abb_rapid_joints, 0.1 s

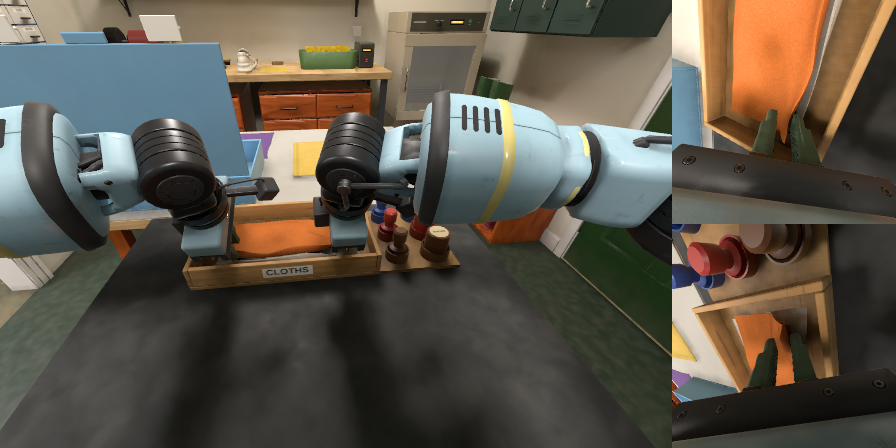R joints 138 19 -97 90 -103 79 -17, 627 -49 865, 44 1 -90, -90 -1 -44, 18. L joints 140 32 -98 99 77 -77 -20, 624 137 865, 44 0 -90, -90 -2 -44, 18. Torso joints 259. Base. Camera 245 -7 1175, 81 -7 -59, -9 -100 0
T_ROB_R: MoveAbsJ [138.3,18.7,-96.7,90.2,-103.0,78.9,-17.3], vmax, fine, tool0;
T_ROB_R: g_MoveTo 17.6;
T_ROB_L: MoveAbsJ [139.5,32.1,-98.3,98.7,77.1,-77.1,-20.3], vmax, fine, tool0;
T_ROB_L: g_MoveTo 18.2;
Set_torso [259.2];
Set_base [0.0,0.0,0.0];

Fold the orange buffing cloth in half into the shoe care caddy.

T_ROB_R: MoveAbsJ [138.8,18.9,-96.3,90.7,-102.5,79.4,-17.2], vmax, fine, tool0;
T_ROB_L: MoveAbsJ [140.1,32.3,-97.9,99.1,77.6,-77.8,-20.3], vmax, fine, tool0;
Set_base [-0.1,-0.1,0.0];
